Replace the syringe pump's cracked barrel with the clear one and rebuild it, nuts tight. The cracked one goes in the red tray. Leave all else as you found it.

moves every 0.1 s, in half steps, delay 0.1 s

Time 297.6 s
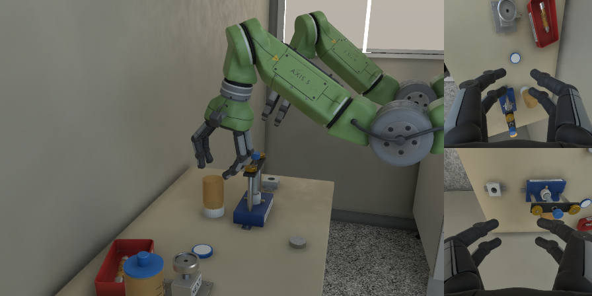C518 R537566528466594510472500404061t518462639i518538639m482538639r482462639e621549503 L500572451478597510411476539039t519528646i518472647m482472647r482528646e578545418

hold
hold
hold
hold
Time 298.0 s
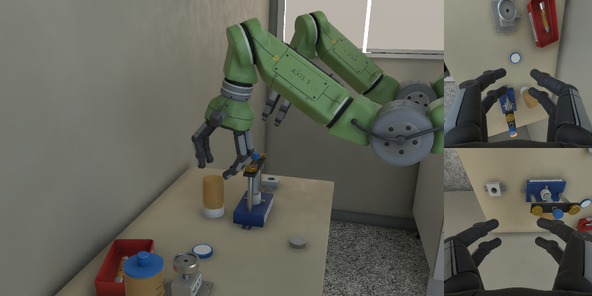C518 R537566528466594510472500404061t518462639i518538639m482538639r482462639e621549503 L500572451478597510411476539039t519528646i518472647m482472647r482528646e578545418

hold
hold
hold
hold
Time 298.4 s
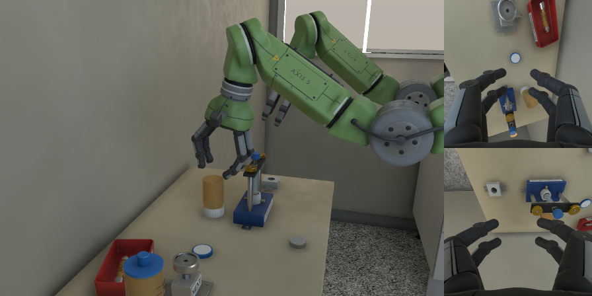C518 R537566528466594510472500404061t518462639i518538639m482538639r482462639e621549503 L500572451478597510411476539039t519528646i518472647m482472647r482528646e578545418

done
